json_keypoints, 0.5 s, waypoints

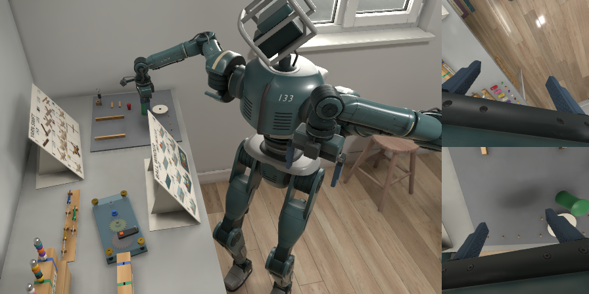R 15 -670 904, 2 -1 -100, -55 -83 0, 97. L 358 260 1249, 0 0 -100, -4 100 0, 110. Base. Camera 1111 490 1932, -65 -43 -63, -57 82 2
{"right": {"points": [13.1, -668.8, 1023.9, 47.5, -621.1, 904.2, -16.8, -718.2, 903.7]}, "left": {"points": [358.1, 259.7, 1369.4, 355.6, 324.9, 1249.6, 360.8, 195.0, 1249.3]}, "base": [0.0, 0.0, 0.000]}

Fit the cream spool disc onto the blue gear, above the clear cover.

{"right": {"points": [-108.2, -701.0, 999.9, -66.9, -657.3, 880.8, -131.8, -754.2, 879.9]}, "left": {"points": [358.3, 259.8, 1368.3, 355.7, 325.0, 1248.4, 361.0, 195.1, 1248.1]}, "base": [-0.3, -0.3, 0.000]}
